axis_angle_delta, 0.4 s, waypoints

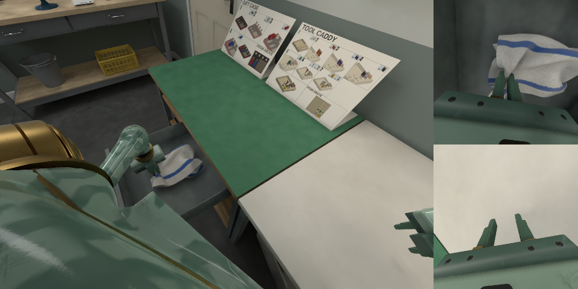R 485 -271 876, 28 -6 -96, -64 -75 -14, 40. L 251 449 734, 3 -2 -100, 94 -34 4, 8. Base. Head 38 52. Camera 132 47 1349, 48 38 -79, 62 -79 0

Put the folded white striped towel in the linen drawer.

right position: 0.0 0.0 0.0
left position: -2.6 0.9 -2.2; rotation: 0.32 0.95 0.00 4.3; gripper: 0.5
base: 0.0 0.0 0.0
head: -0.1 0.0
